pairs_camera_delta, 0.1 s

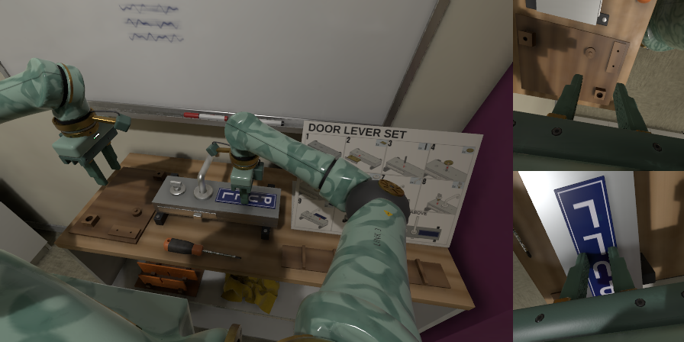R -29 65 644, -1 72 69, 15 -68 71, 26. L -345 3 550, -1 71 70, -16 69 -71, 41. Base. Camera 584, 1 -72 -69

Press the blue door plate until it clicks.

R: position x=+1 y=+1 z=+2 rotation rx=+0.1 ry=+0.1 rz=-0.1 grip=-1 | L: position x=+0 y=-1 z=+1 rotation rx=-0.1 ry=+0.0 rz=+0.0 | base forward=+0 left=+0 turn_left=+0.0
